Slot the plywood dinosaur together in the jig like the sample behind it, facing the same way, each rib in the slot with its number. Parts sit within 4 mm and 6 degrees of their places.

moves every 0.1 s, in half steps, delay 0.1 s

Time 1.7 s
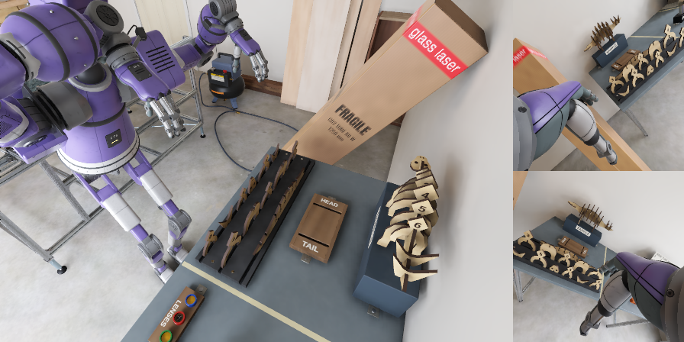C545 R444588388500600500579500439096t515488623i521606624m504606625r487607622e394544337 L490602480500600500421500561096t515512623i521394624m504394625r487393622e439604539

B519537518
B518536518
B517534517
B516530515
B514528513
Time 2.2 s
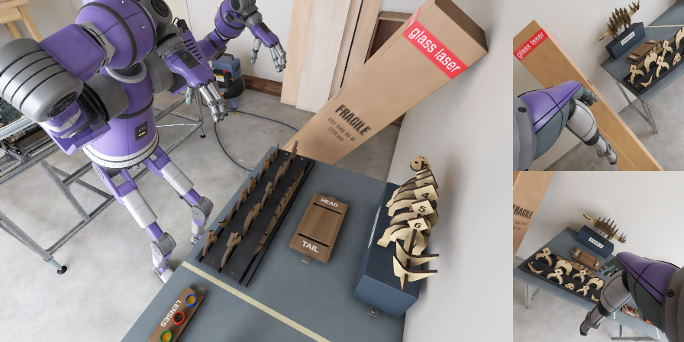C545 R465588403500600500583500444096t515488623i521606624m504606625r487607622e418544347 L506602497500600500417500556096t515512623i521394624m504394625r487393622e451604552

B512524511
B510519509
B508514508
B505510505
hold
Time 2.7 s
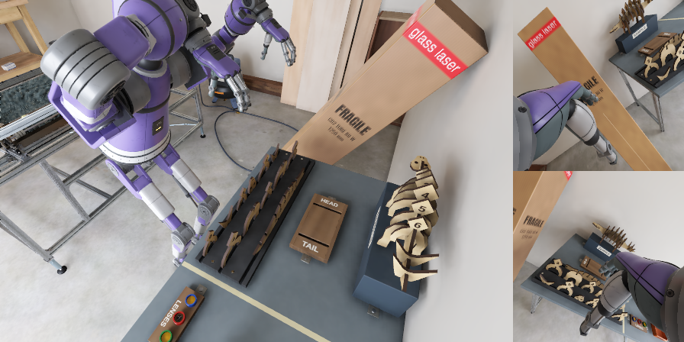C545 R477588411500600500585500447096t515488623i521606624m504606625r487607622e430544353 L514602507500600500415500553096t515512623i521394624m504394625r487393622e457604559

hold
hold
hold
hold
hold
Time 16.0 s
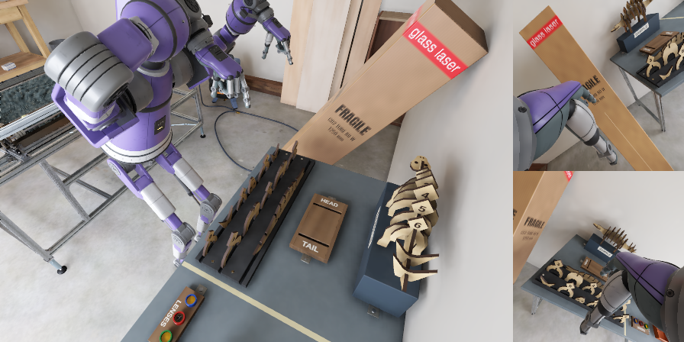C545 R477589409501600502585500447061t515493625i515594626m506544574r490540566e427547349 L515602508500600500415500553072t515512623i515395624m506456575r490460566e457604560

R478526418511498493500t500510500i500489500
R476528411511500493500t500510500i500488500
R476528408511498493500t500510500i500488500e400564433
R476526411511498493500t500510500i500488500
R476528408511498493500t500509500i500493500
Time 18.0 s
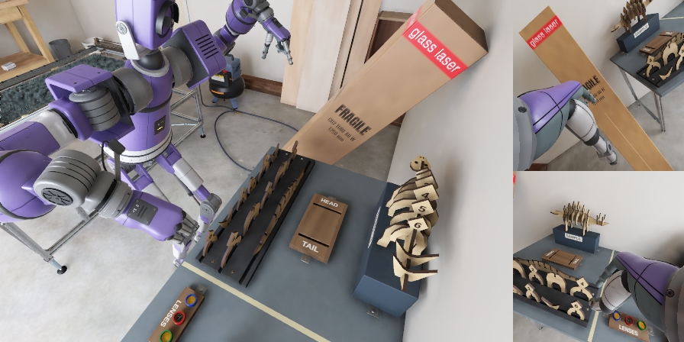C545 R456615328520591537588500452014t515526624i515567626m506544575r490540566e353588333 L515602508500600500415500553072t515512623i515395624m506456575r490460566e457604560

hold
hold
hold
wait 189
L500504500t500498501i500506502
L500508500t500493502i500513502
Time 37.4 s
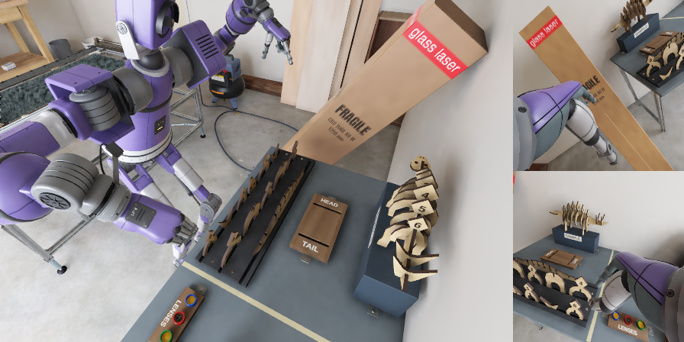C545 R456615328520591537588500452014t515526624i515567626m506544575r490540566e353588333 L515602508500600500415500553071t515512623i515396624m506456575r490460566e457604560

Lt500488501i500516501
Lt500487501i500512500
Lt500490500i500509500
Li500511500
Li500512500
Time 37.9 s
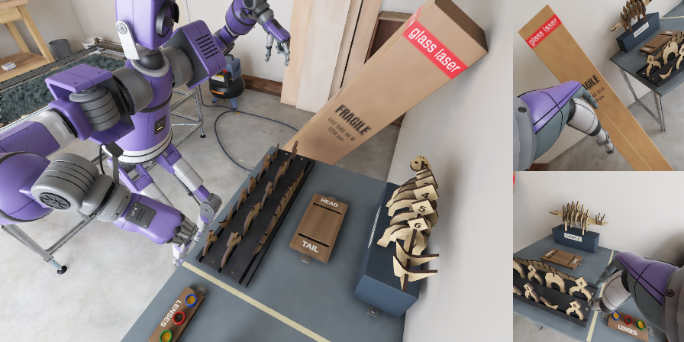C545 R456615328520591537588500452014t515526624i515567626m506544575r490540566e353588333 L515603508500600500415500553043t515495626i515419626m506456575r490460566e456604560

Lt500498498i500511500
Lt500493499i500512500
Lt500490500i500506500
L501502498499500502500t500489500i500506500
L503506497496500502500t500489500
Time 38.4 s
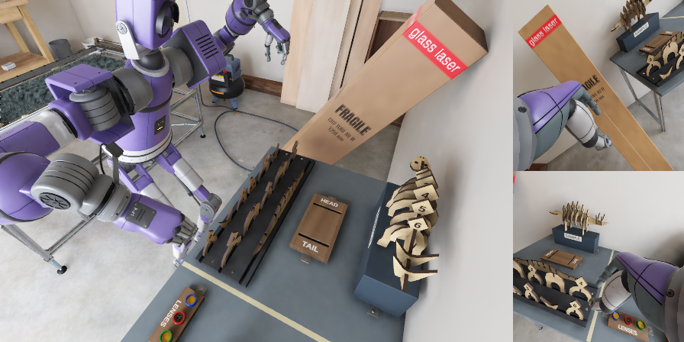C545 R456615328520591537588500452014t515526624i515567626m506544575r490540566e353588333 L515603508499600500415499553028t515487625i515430626m506457574r490460566e456604560

L504510495495498503500t500489500e501514498
L502512494492498503500t500500499i500502500e505516494
L505514491490498505500t501494499i501509498m500500498r500500499e504520495
L505516488489498507500t500498500i499500500m500500499r500500499e505520494
L507520485489498507500t500496501m500500501r500500499e505524494
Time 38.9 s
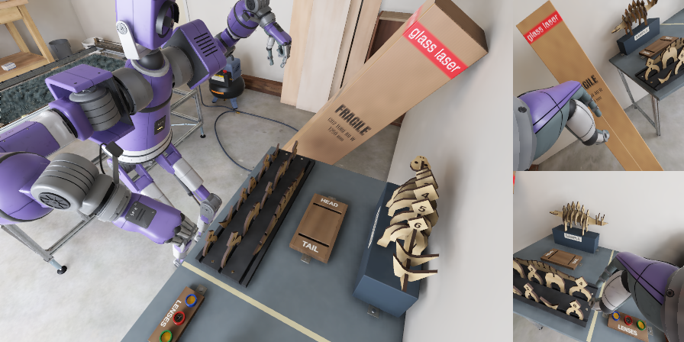C545 R456615328520591537588500452014t515526624i515567626m506544575r490540566e353588333 L516606505496600493414500552015t516477624i516437625m506457573r490460566e457608559

L508522481486498507500t499497501m500500501r500500501e508528491
L508524478484500510500i500498500r500500501e513530488
L509526474482500511500e510536488
L512528468481500510500e514536483
L511528462480500512500e517536480
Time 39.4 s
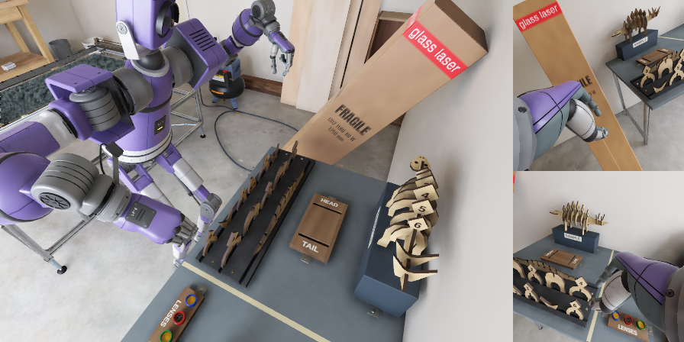C545 R456615328520591537588500452014t515526624i515567626m506544575r490540566e353588333 L518612499487597479414500551014t515474625i515433626m506457574r490460566e460616555

L509528455480502512500e522536477
L510528448478504513500e525538474
L511526441478506513500e527542471
L510524435480506514500e533538468
L508522428480508514500e537538463
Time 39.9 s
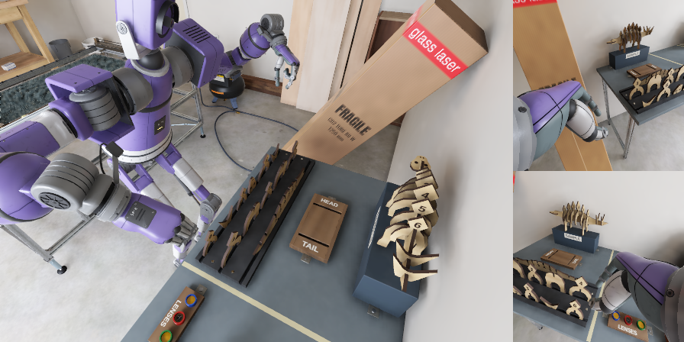C545 R456615328520591537588500452014t515526624i515567626m506544575r490540566e353588333 L520619484475589463416499555014t515474625i515433626m506457574r490460566e467625549

L505518420480510514500e539536460
L502516412479512516500e542534454
L498512407481514516500e546530450
L496508402484514515500e550526445
L490504397487516515500e552522442
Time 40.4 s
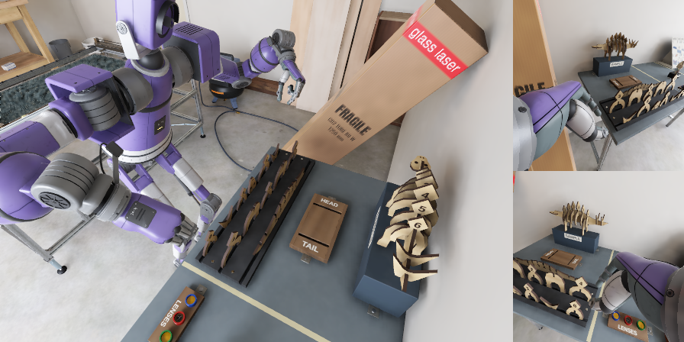C545 R456615328520591537588500452014t515526624i515567626m506544575r490540566e353588333 L519622459457577453424497565014t515474625i515433626m506457574r490460566e478633537

L485502395490516515500e553518438
L479500392493518515500e556514432
L475498394497518516500e555508429
L467496393503518515500e558500423
L460496393508518512500e559492419
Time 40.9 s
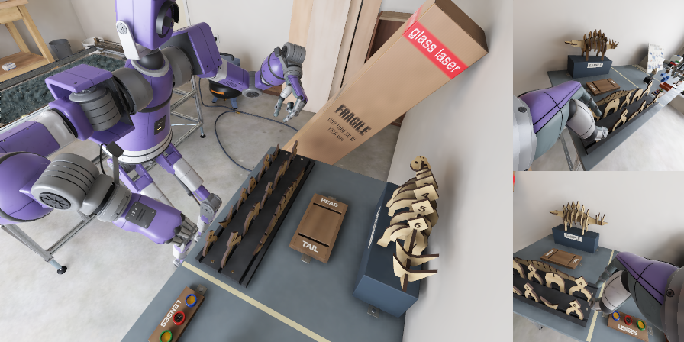C545 R456615328520591537588500452014t515526624i515567626m506544575r490540566e353588333 L513622434441569458435490575014t515474625i515433626m506457574r490460566e493635519

L456494394511518509500e557482417
L451494398515518505500e556472416
L447494405520518501500e554462418
L446498415522514495500e550452419
L447500421526512491500e546444421
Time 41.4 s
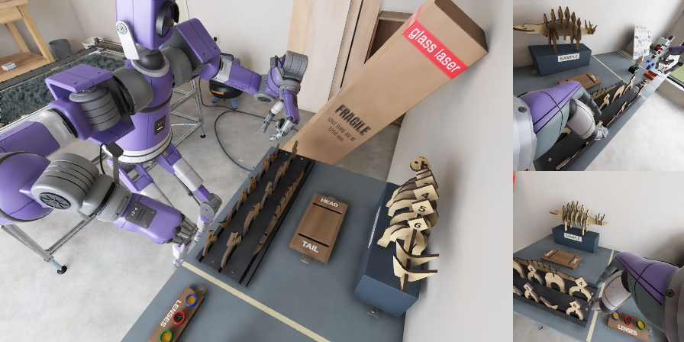C545 R456615328520591537588500452014t515526624i515567626m506544575r490540566e353588333 L499621408434573482449474582014t515474625i515433626m506457574r490460566e507627498

L449502430527510486500e541436424
L457506442527508484500e534430432
L465512452528504479500e528426437
L473514461528502474500e522422443
L480516468527498471500e517420446
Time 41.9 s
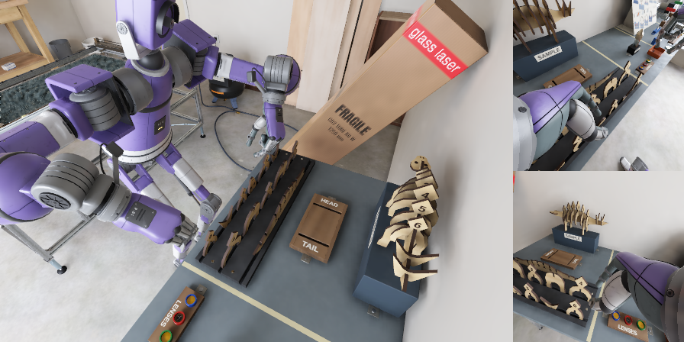C545 R456615328520591537588500452014t515526624i515567626m506544575r490540566e353588333 L491623397445584503448464577014t515474625i515433626m506457574r490460566e516609480

L491518477527496468500e512418449
L503516484524492468500e505420457
L512514489524490465500e501418462
L521510494521490466500e496420465
L528508498520488464500e493424471
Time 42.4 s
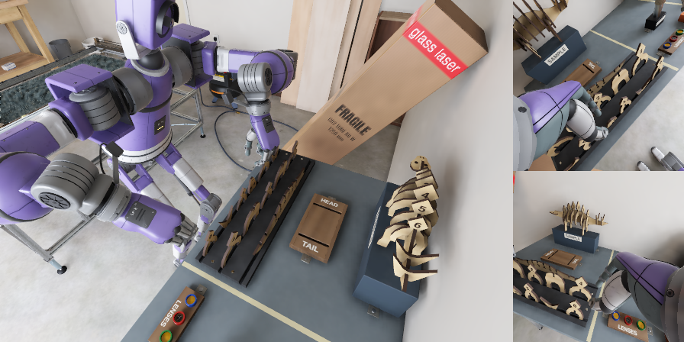C545 R456615328520591537588500452014t515526624i515567626m506544575r490540566e353588333 L493627393470593520433465565014t515474625i515433626m506457574r490460566e517589469

L534504503516486466500e490428475
L539500507514486468500e488438480
L542494509513488469500e486442483
L542492509510488469500e485444484
L539490510509488471500e485450487
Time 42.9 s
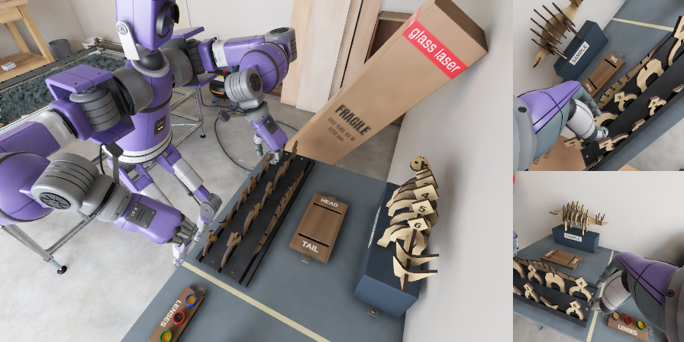C545 R456615328520591537588500452014t515526624i515567626m506544575r490540566e353588333 L504627395494595530418479552014t515474625i515433626m506457574r490460566e514573464

L538488511508488475500e483452489
L535488511507490480500e485462490
L531486510506490481500e487466494
L523488507503492484500e490476494
L518492507503494487500e493482496
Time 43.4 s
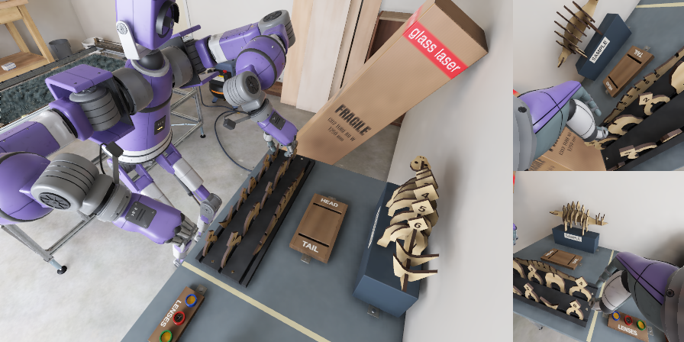C545 R456615328520591537588500452014t515526624i515567626m506544575r490540566e353588333 L513623398510593535410493543014t515474625i515433626m506457574r490460566e510563462

L512494505502498491500e494486498
L506496502
hold
hold
L500500500
hold
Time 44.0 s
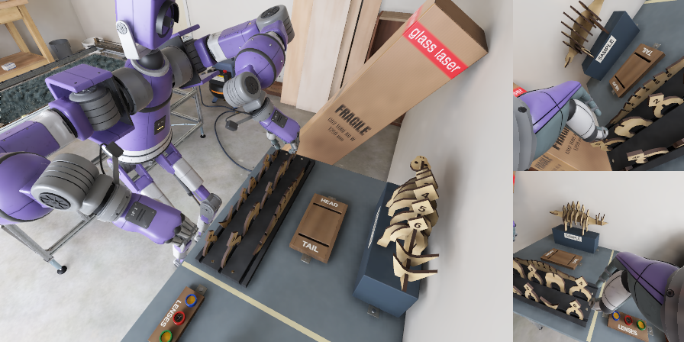C545 R456615328520591537588500452014t515526624i515567626m506544575r490540566e353588333 L514623399512592536410495543014t515474625i515433626m506457574r490460566e510561462

R503502503 L500504500
R511506509499500502500 L500512500
R527514521499502504500 L500526500
R550526540499504507500 L500546500498498499500
R568536556499506507500 L501554498
R577540563498506509500e581496469 L501546498
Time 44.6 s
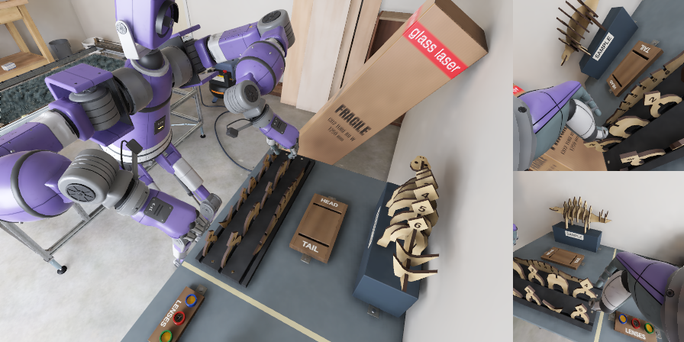C545 R465620335518592536587503450014t515526624i515567626m506544575r490540566e361588329 L514631398512593536409496542014t515474625i515433626m506457574r490460566e511566461

R579542565498506509500e590492472 L500526500
R580540566498506509500 L500510500
R577542563498506509500
R576538562499506507500
R567538554499506507500
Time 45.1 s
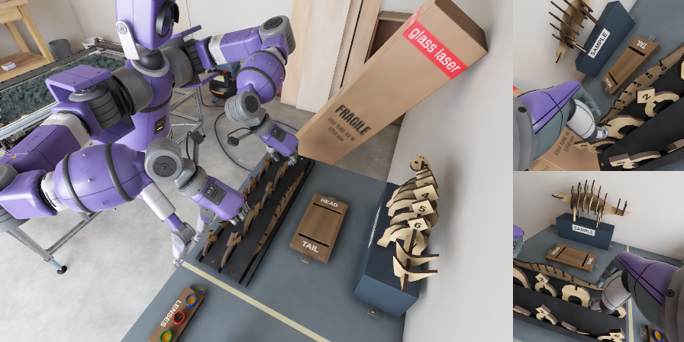C545 R487631353511593534583510445014t515526624i515567626m506544575r490540566e387588324 L514634398512593536409496542014t515474625i515433626m506457574r490460566e511568460

R547526537499506504500
R526514522
R509504508499502502500
hold
R500500500
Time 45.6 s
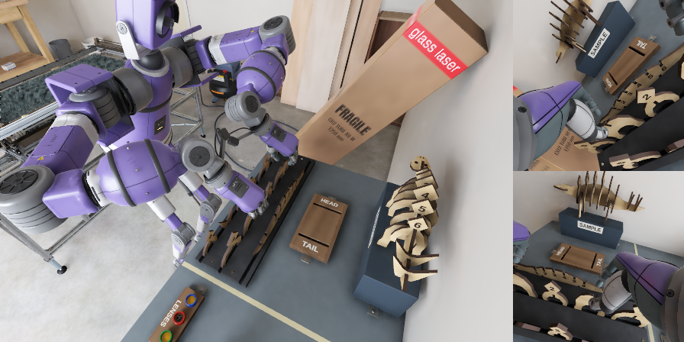C545 R492634357510594533582511443014t515526624i515567626m506544575r490540566e397588325 L514634398512593536409496542014t515474625i515433626m506457574r490460566e511568460

hold
hold
L497526503t500497500i500502500
L495550503t500493500i500505500e502518491
L493550505i500505500e502518491
L496528502t500494500i500506500e501514493
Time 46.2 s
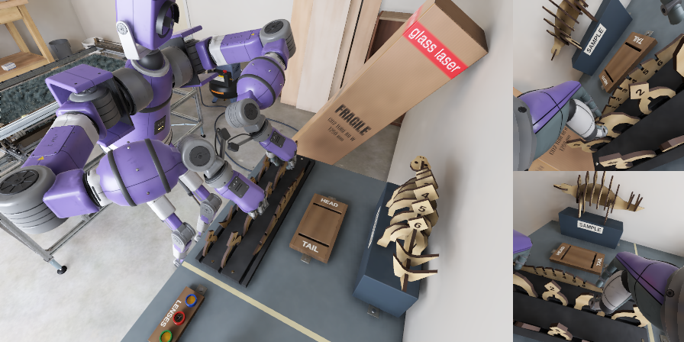C545 R492634357510594533582511443014t515526624i515567626m506544575r490540566e397589324 L514642399512593536409496542006t515468625i515437626m506457574r490460566e511570459

L497514500t500494500i500506500
Lt500494500i501506500
Lt500494500i501506500
Lt500497500i501506500
Lt500500499i500506499
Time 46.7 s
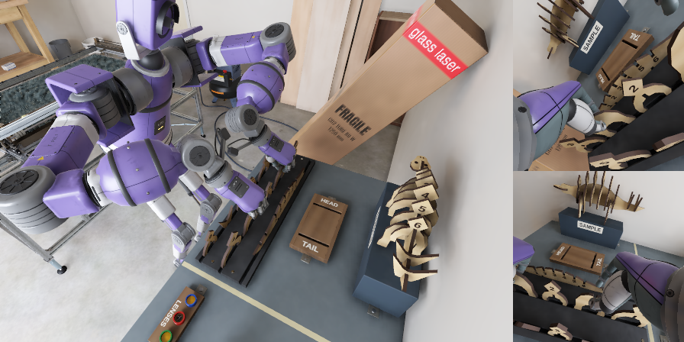C545 R492634357510594533582511443014t515526624i515567626m506544575r490540566e397589325 L513643399512593536409496542000t515463625i516444626m506457574r490460566e512572459

L499500502498500499500t501493498i501505498m500500499r500500499
L495498503495500490500t501490497i501505498m500500497r500500497
L489494507492500485500t501489497
L490482505493500489500i501506498m500500497r500500497
L496464502498502496500t501493498m500500497r500500497
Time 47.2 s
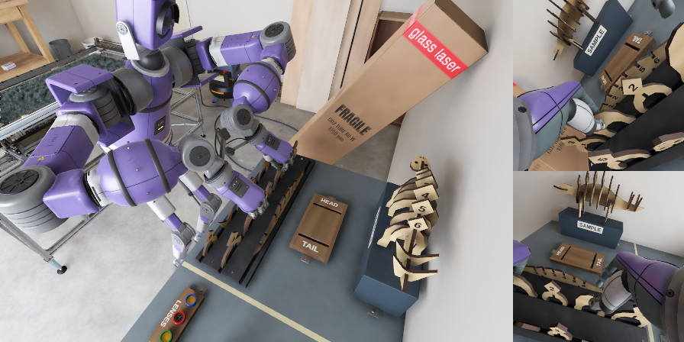C545 R492634357510594533582511443014t515526624i515567626m506544575r490540566e397589325 L512641400519593532409504542000t515461625i516444626m506457571r490460563e511571459

L504432495500506500500m500500497
L509410492500514500500m500500497r500499497e494448532
L517416486500526500500e496452539
L523442480499536502500e502474541
L531472476499540502500e507492541
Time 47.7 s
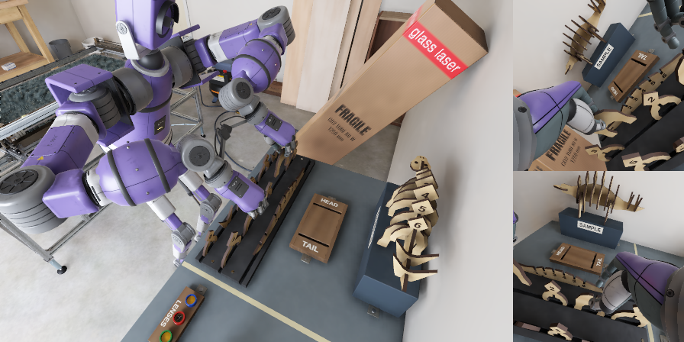C545 R492634357510594533582511443014t515526624i515567626m506544575r490540566e397588325 L515624397524593528418504557000t515461625i516444626m506456567r490459559e511561466

L532490475497540500500
L529498475497540500500
L529500475497542503500
L531500476497542503500
L531500476497542500500
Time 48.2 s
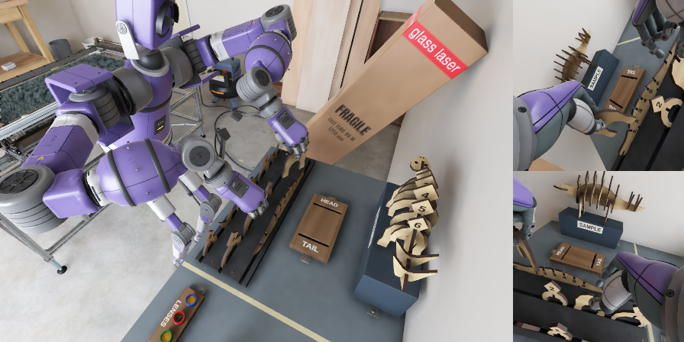C545 R492634357510594533582511443014t515526624i515567626m506544575r490540566e397588325 L523622390530594516443504582000t515461625i516444626m506456567r490459559e513564475

L531500476497542500500
L532500475496540502500
L531500476496540502500e504510517
L532500475497542500500e504512514
L532498475497540500500
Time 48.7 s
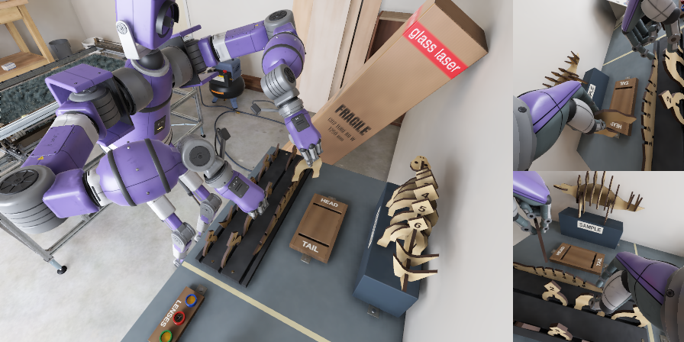C545 R492634357510594533582511443014t515526624i515567626m506544575r490540566e397588325 L532622382533594501479506598000t515461625i516444626m506456567r490459559e515568480

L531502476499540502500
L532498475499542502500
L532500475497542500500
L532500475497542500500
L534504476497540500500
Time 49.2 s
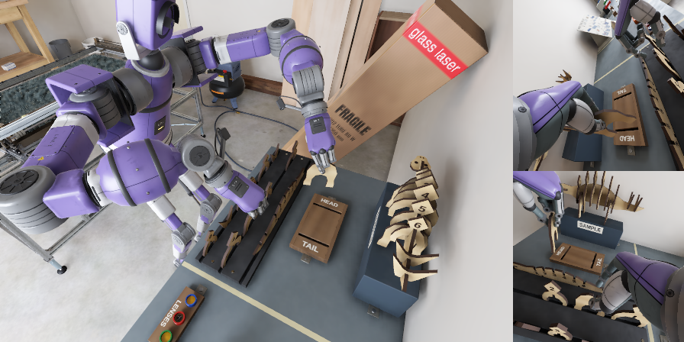C545 R492634357510594533582511443014t515526624i515567626m506544575r490540566e397589324 L539622376530595489512507599000t515461625i516444626m506456567r490459559e517575478

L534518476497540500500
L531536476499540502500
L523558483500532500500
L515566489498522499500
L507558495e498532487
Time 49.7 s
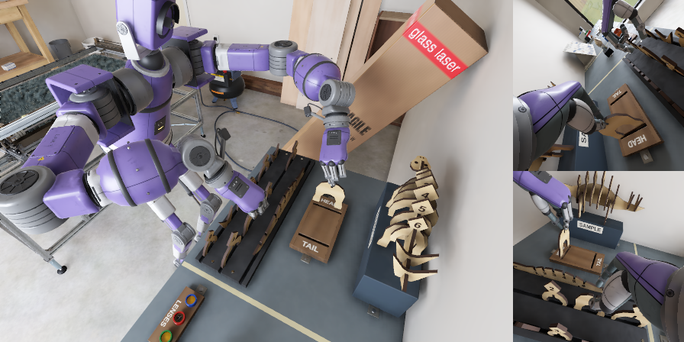C545 R492634357510594533582511443014t515526624i515567626m506544575r490540566e397589324 L546633371524595480540509591000t515458624i517447625m506456567r490459559e517589469

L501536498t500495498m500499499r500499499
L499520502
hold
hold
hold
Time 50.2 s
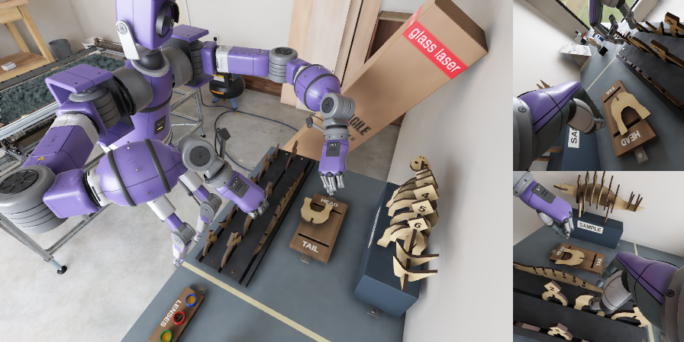C545 R492634357510594533582511443014t515526624i515567626m506544575r490540566e397588325 L546638371525595479541509591000t515458624i517447625m506455566r490458559e517591468

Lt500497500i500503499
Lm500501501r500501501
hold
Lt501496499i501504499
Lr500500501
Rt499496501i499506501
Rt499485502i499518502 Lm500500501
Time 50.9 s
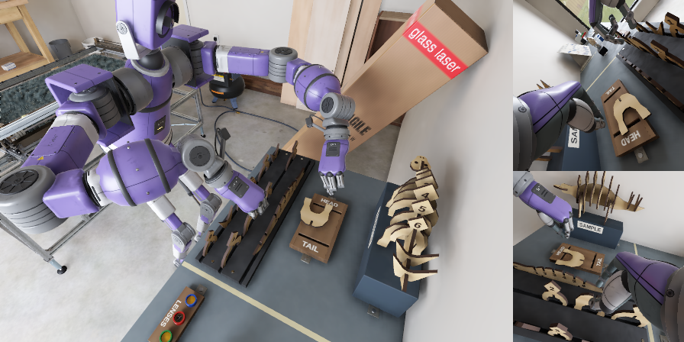C545 R492634357510594533582511443014t515526624i515567626m506544575r490540566e397588325 L546638371525595479541509591000t515458624i517447626m506456567r490459560e517591468

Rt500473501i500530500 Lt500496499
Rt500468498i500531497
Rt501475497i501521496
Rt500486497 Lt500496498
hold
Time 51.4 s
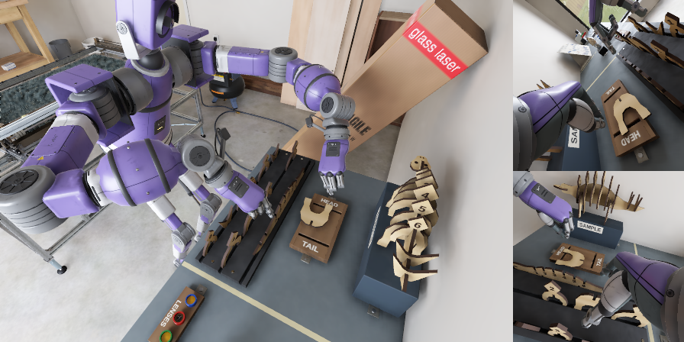C545 R492634357510594533582511443068t515490624i515604624m506544575r490540566e397588325 L546637371525595479541509591000t515458625i517446626m506456568r490459560e517591468

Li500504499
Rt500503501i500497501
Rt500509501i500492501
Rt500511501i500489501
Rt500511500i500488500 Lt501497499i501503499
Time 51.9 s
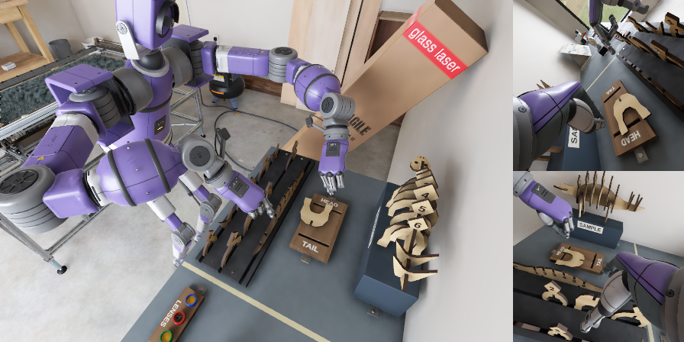C545 R492634357510594533582511443057t515498624i515595625m506544575r490540566e397588325 L546637371525595479541509591000t515458624i516447626m506456568r490459560e517591468

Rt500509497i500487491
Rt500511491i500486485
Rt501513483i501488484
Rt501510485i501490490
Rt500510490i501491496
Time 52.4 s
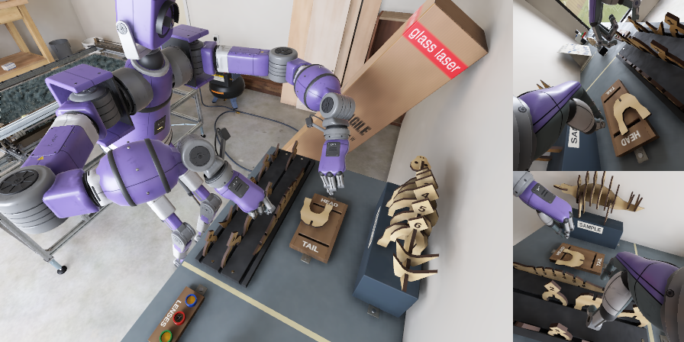C545 R492634357510594533582511443031t517514610i516576608m506544575r490540566e397588325 L546637371525595479541509591000t515458624i517447626m506456568r490459560e517591468

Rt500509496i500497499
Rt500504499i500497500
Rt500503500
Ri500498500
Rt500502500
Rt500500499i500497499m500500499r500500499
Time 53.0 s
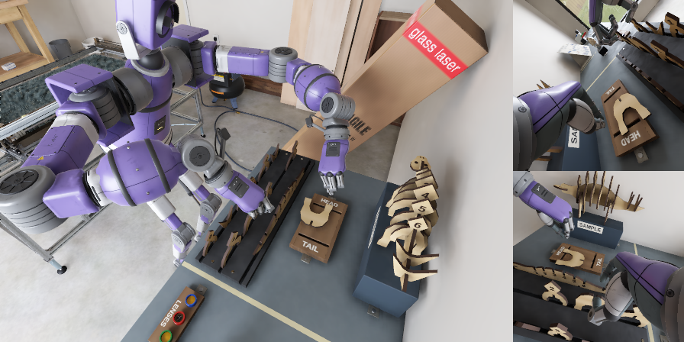C545 R492634357510594533582511443018t517523606i517569607m506544574r490540566e397588325 L546637371525595479541509591000t515458624i517447626m506456568r490459560e517591468

Rt501501500i500499500r500500499
Ri500501500r500499500
Rr500500501
Ri500501500
R503500500
R509502502497498500500 L498498506500496503500t500501500i500498500m500500501r500501502
R520506504496496502500 L494494516499490507500t500510500i499490500m500500504r500501504
R542514509493494502500 L490488533498482512500t500516500i498485500m500500506r500501505
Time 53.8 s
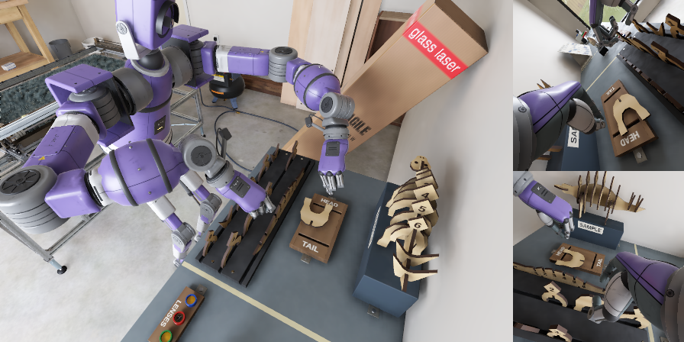C545 R494634357509594532582511444018t517524606i517571607m506544574r490540567e399588325 L545637372523595480538510592000t515461624i517444626m506457570r490459562e517591470

R561520515489494501500e566498512 L485484548495472515500r500500504
R574526518486492501500 L481480560494468519500
R581526519485492503500 L478482563495466522500t500503500r500500501
R582530518485492503500 L478482560496466520500
R585528517485492503500 L478480560496466520500e493470573
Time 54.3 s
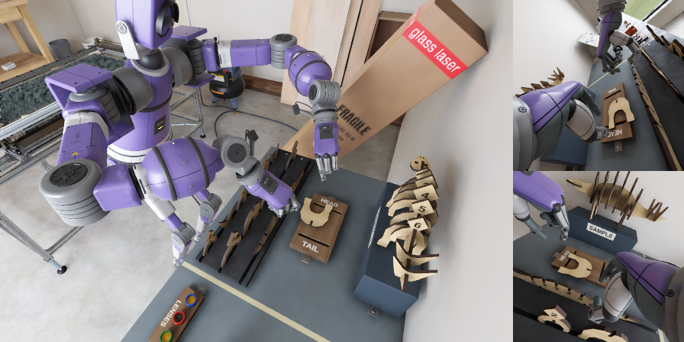C545 R512641361505598521586507449018t517524606i517571607m506544574r490540567e419589330 L540633386514597481510518598016t515475624i515432626m506456574r490460566e518586489

R587530519483490501500 L478480563496468520500e490472570
R584528519483490501500 L478480563495468522500t500499500e487480568
R582530518483492501500 L477482561496466523500e484482568
R582526518485492503500 L478480560497466521500
R577526518486492501500 L478482560496468520500
